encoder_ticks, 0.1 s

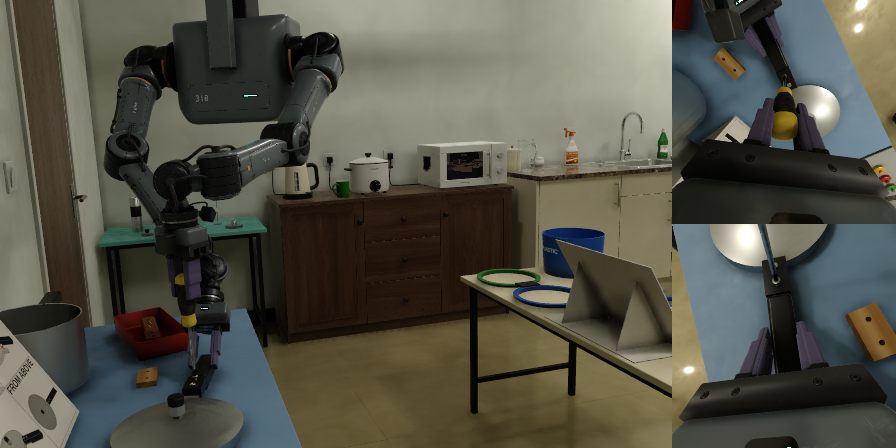R joints 51 -5 -120 49 -8 -41 -63, 526 75 35, 65 15 -74, 23 -97 0, 34. L joints 46 -5 -9 42 -65 -87 52, 604 89 209, 0 0 -100, 39 92 0, 29. Torso joints 628. Base. Camera 1608 592 513, -96 -20 -17, -20 98 -4
2626,1993,682,2609,1954,1582,1332,34,2576,1989,1948,2525,1308,1060,2635,29,628,0,0,2048

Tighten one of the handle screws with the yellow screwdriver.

2626,1993,683,2608,1953,1584,1331,0,2621,2010,1869,2466,1235,1143,2401,0,628,0,0,2048
